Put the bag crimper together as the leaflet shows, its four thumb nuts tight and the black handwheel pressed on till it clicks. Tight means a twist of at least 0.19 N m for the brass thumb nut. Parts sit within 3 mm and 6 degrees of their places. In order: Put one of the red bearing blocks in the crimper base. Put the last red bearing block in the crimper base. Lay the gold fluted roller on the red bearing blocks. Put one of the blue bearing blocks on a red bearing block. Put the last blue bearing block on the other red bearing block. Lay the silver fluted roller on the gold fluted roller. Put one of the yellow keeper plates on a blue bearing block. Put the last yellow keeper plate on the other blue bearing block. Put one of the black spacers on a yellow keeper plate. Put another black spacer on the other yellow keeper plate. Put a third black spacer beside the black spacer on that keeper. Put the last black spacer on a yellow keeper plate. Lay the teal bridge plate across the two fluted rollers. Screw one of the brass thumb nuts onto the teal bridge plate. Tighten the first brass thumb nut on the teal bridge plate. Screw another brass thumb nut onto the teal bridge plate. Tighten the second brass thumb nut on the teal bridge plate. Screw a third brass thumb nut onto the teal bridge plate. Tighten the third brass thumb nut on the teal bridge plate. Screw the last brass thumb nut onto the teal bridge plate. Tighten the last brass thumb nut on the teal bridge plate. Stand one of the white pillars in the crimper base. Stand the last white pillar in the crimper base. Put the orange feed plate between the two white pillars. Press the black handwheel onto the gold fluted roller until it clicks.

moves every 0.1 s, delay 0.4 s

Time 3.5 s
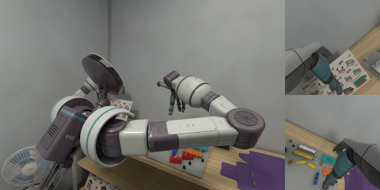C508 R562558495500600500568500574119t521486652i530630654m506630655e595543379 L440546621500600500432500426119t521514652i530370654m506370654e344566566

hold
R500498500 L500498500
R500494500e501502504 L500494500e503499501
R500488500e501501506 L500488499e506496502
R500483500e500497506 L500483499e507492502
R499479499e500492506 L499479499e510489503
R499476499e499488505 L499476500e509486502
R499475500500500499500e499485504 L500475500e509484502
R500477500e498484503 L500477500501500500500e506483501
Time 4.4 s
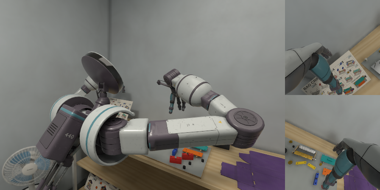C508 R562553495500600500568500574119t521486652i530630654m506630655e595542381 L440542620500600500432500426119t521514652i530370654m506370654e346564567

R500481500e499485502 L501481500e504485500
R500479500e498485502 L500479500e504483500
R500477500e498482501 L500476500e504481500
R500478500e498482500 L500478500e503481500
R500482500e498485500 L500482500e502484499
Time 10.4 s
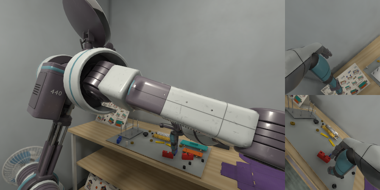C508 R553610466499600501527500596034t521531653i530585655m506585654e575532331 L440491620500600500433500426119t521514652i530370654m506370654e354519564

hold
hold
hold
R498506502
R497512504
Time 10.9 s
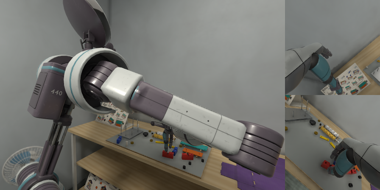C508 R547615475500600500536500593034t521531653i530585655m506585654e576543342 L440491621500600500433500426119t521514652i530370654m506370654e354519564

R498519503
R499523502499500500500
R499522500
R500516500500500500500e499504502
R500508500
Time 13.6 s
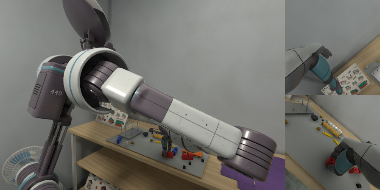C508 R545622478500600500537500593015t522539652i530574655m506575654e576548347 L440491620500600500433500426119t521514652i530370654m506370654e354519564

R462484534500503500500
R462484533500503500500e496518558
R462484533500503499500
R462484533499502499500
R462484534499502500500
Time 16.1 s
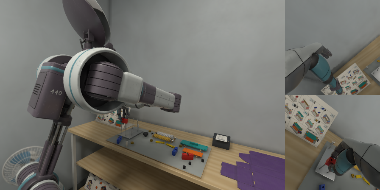C508 R462594549499600500555501583015t521539653i530574655m505575654e546538465 L440491621500600500433500426119t521514652i530370654m506370654e354519564

R501501501501500499500
R500501501502501499500
hold
R499502500
R500503500
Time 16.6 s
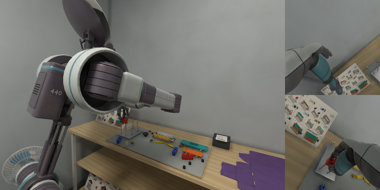C508 R462595549500600501555499583015t521539653i530574655m505575654e546538465 L440491621500600500433500426119t521514652i530370654m506370654e354519564

R500505500
R500505500
R500505500
R500505500
R500506500
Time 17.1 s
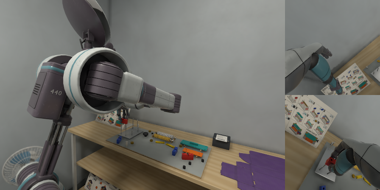C508 R462596549501600503556497583015t521539653i530574655m505575654e546539465 L440491621500600500433500426119t521514652i530370654m506370654e354519564

R500506500
R500506500
R500505500
R500505500
hold
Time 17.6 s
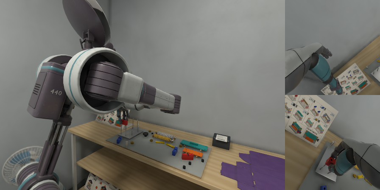C508 R462599549501600503556497583015t521539653i530574655m505575654e545540464 L440491621500600500433500426119t521514652i530370654m506370654e354519564

R500501500
hold
hold
R500507500
R500515500
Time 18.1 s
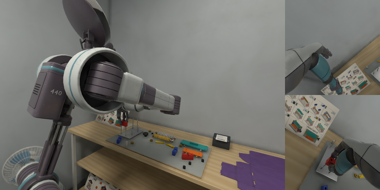C508 R462601549501600503556497583015t521539653i530574655m505575654e545541464 L440491621500600500433500426119t521514652i530370654m506370654e354519564

R500523500
R500526500
R500528500e496516496
R500528500e496517496
R499527499e496515497
R500522500e497511497
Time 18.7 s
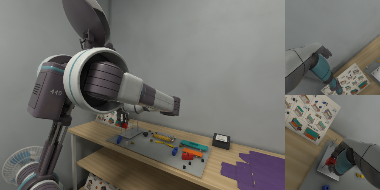C508 R462608549501600502556498583015t521539653i530574655m505575654e544545464 L440491621500600500433500426119t521514652i530370654m506370654e354519564

R500515500
R500508500
hold
hold
hold
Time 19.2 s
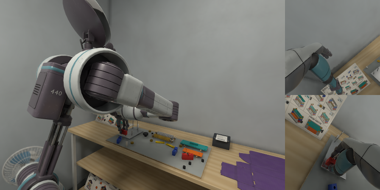C508 R462621549501600502556498583015t521539653i530574655m505575654e542551462 L440491621500600500433500426119t521514652i530370654m506370654e354519564

Rt501512497i500490497m501495498
Rt500504499i500497499m500498499
Rt500499500i500501500m500501500
hold
Ri500501500m500501500
Rt500499500i500501500m500501500
Rt500497500i500503500m500503500
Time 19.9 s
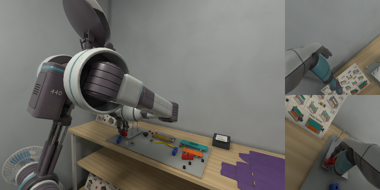C508 R462623549501600503556497583018t521537653i530575655m506576654e542552462 L440491621500600500433500426119t521514652i530370654m506370654e354519564

Rt500493500i500509500m500508500
Rt500492500m500508500
Rt500495500
Rt500499500
hold
R500498500
R500487500
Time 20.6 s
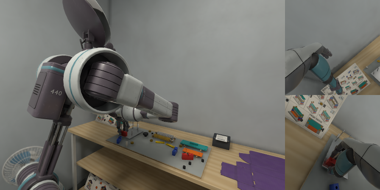C508 R462623549501600503556497583034t521530653i530584655m505585654e542552462 L440491621500600500433500426119t521514652i530370654m506370654e354519564

R500474500
R503461498500499500500
R508456494
R522466485499497500500e525481484
R535483476499495500500e535487469
R543496471499494500500e540490458 L501500499500500501500
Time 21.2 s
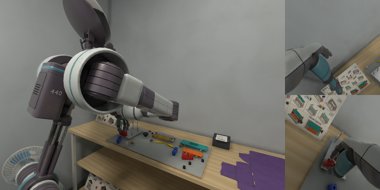C508 R462615549501600503556497583034t521530653i530585655m505585654e544547463 L440491621500600500433500426119t521514652i530370654m506370654e354519564

R544501469499493500500e539490454
R544504469499493500500
R543504469499494501500
R544503471499494501500
R544503470499494500500
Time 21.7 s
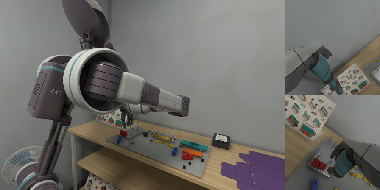C508 R480604537501600502548498588034t521530653i530585655m505585654e562539447 L440491620500600500432500426119t521514652i530370654m506370654e354519564

R544504469499494500500 L501500500
R543503470500494500500
R544503470500494501500
R543503470499493501500
R544503470499493500500
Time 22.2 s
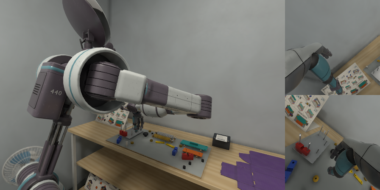C508 R500606523501600501538498592034t521530653i530585655m505585654e578533419 L440491621500600500433500426119t521514652i530370654m506370654e354519564

R543503470500494500500
R543504470500494501500e507483445
R543504470499494501500
R544503470499494500500
R544502470499494500500
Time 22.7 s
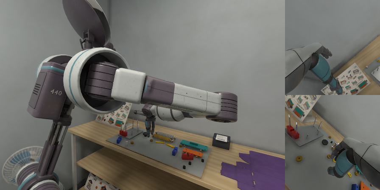C508 R524607508501600501527499596034t521530653i530585655m505585654e586526389 L440491621500600500432500426119t521514652i530370654m506370654e354519564

R544503470500494501500
R544504470500494501500e495482458
R544504470499494500500
R544503470499494500500
R543505470499494500500
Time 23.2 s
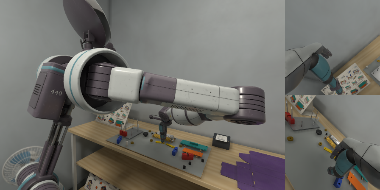C508 R547609492500600500516500599034t521530653i530585655m505585654e587518363 L440491621500600500432500426119t521514652i530370654m506370654e355519564

R541505472500494500500
R531509479500495500500
R520514486
R509510494499499500500
hold
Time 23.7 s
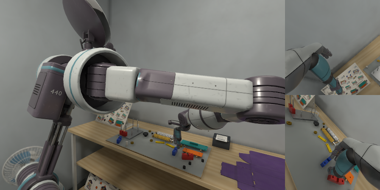C508 R569611476500600500504500600034t521530653i530585655m505585654e583511345 L440491621500600500432500426119t521514652i530370654m506370654e355519564

hold
hold
R500506500e501499503
R499513500e502501506
R499520500
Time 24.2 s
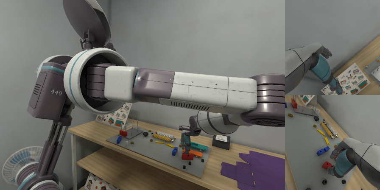C508 R577615471500600500501500600034t521530653i530585655m505585654e583511343 L440491621500600500433499426119t521514652i530370654m506370654e355519564

R499523500
R500520501
R500515500
R500508499
R500502500
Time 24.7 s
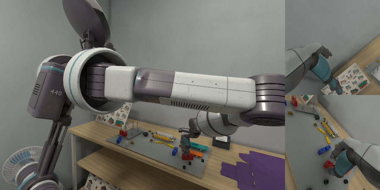C508 R576621471500600499501501600034t521530653i530585655m505585654e583513346 L440492621499600500433499426119t521514652i530370654m506370654e355519564

hold
hold
Rt500501501i500497500m500498500
Rt500504501i500494500m500495500
Rt500505500i500494500
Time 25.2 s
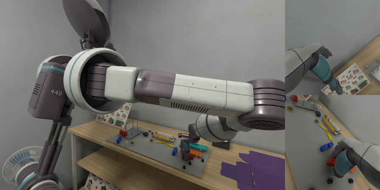C508 R577626471500600500501500600034t521530653i530585655m505585654e584515347 L440491621500600500433499426119t521514652i530370654m506370654e355519564

Rt500506500i500494500m500495500
Rt500506500i500494500m500495500
Ri500494500m500495500
Rt500505500i500494500m500495500
Rt500500499i500499499m500495500
Rt500503499i500497499m500499500
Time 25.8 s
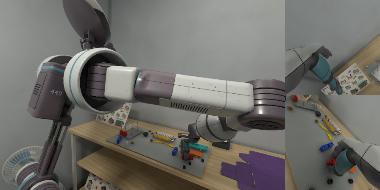C508 R577626471500600500501500600021t521537654i530577655m506579654e584515347 L440491621500600500433499426119t521514652i530370654m506370654e355519564

Rt501510498i500493498m500498499
Rt502518496i500489497m501497498
Rt502522493i500486495m501495497
R500498500
R500487500i499485495m500493497
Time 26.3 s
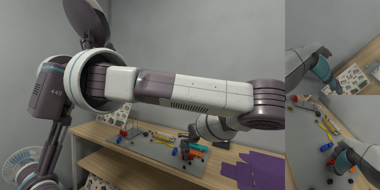C508 R577626471500600500501500600016t521537654i530574655m505575655e584515347 L440491621500600500433499426119t521514652i530370654m506370654e355519564

R498475503t502520494
R490467513500502500500
R481468524500503501500e504492513
R473476535500504500500e508497527
R469485541500506500500e509503536
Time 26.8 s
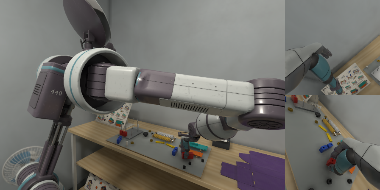C508 R576621472500600500501500600014t521539653i530573655m506575654e583513345 L440491621500600500432499426119t521514652i530370654m506370654e355519564

R466493542499506500500
R467491543500506500500
R466492541500506500500
R466492540501506500500e503509548
R467491541501506499500
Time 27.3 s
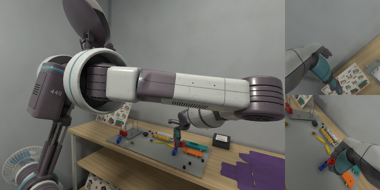C508 R563610489499600499509501600014t521539653i530573655m506575654e587513359 L440491621499600500433499426119t521514652i530370654m506370654e355519564

R467491542500506499500
R467492542500506500500t504521494
R467491542501506500500e495506553
R467492541501506500500
R467491542500505499500
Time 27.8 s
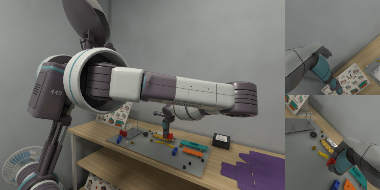C508 R545606510499600499521501598014t521539653i530573655m506575654e588518385 L440491620499600500433499426119t521514652i530370654m506370654e355519564

R467491542500505499500
R466491542500506499500
R466492541500506500500
R467492541501506500500
R467491541501506500500e476500551
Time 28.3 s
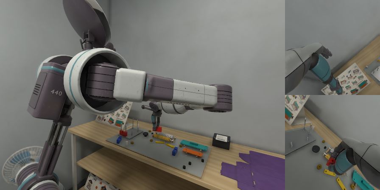C508 R526601535499600499532501595014t521539653i530573655m506575654e583521413 L440491621499600500433499426119t521514652i530370654m506370654e355519564

R467491542501506499500
R467491542501506499500
R466492541500506499500
R467491542500506500500
R467491542501506500500
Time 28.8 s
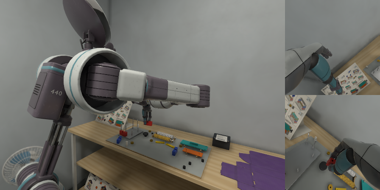C508 R510596554499600500541501591014t521539653i530573655m506575654e571522440 L440491621499600500433499426119t521514652i530370654m506370654e355519564

R467493541501506499500
R468494540501505499500
R475500531501504500500
R485508520501503500500
R494508508
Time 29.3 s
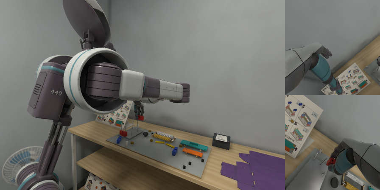C508 R492593576499600499551501586014t521539653i530573655m506575654e552522464 L440491621499600500433499426119t521514652i530370654m506370654e355519564

R499503502
hold
hold
R500500500
R501501501501501500500
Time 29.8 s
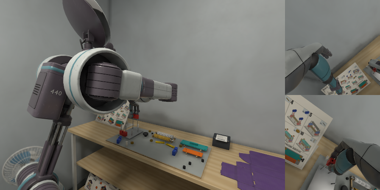C508 R484594585499600500555501583014t521539653i530573655m506575654e542523473 L440491621499600500433499426119t521514652i530370654m506370654e355519564

R501501500502501500500
R501502500502501500500
R501502500
R501504500
R500505500
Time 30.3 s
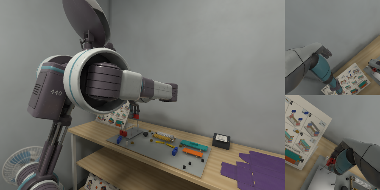C508 R484595585499600502556499583014t521539653i530573655m506575654e542524472 L440492621500600500433499426119t521514652i530370654m506370654e355519564

R500505500
R500505500
R500505500
R500505500
R500505500
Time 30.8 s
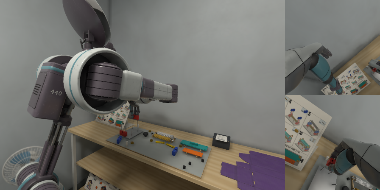C508 R485597585499600503556499583014t521539653i530573655m506575654e542525472 L440491621500600500433499426119t521514652i530370654m506370654e355519564

R499506500
R499506500
R500505500
hold
hold
